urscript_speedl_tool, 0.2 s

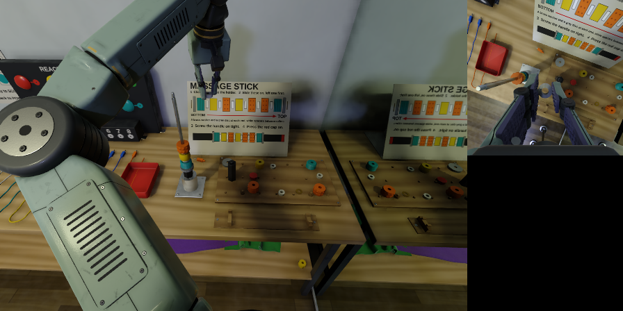R -67 258 558, -11 95 28, 95 1 31, 20. Base. Head 11 42. Camera 624, 0 67 75, 100 0 0

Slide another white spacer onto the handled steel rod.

speedl(in_tool([0.050, -0.199, -0.121, -0.11, 0.02, 0.30]), a=5)
rq_move(226)
set_base([0.000, 0.000, 0.00])
set_head([0.00, 0.00])
